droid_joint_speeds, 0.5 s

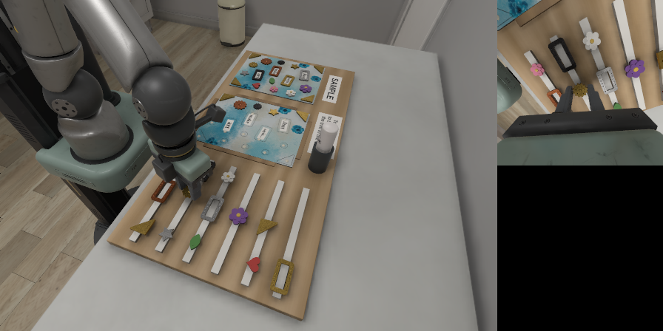R joints -21 6 -39 129 5 46 -91, 382 -105 53, 1 0 -100, 93 -36 1, 28. Torso joints 370. Camera 592 -349 503, -21 59 -78, 94 34 1

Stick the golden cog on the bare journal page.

[-0.33, -0.21, 0.32, 0.16, -0.19, 0.01, 0.66, 0.80, 0.000]
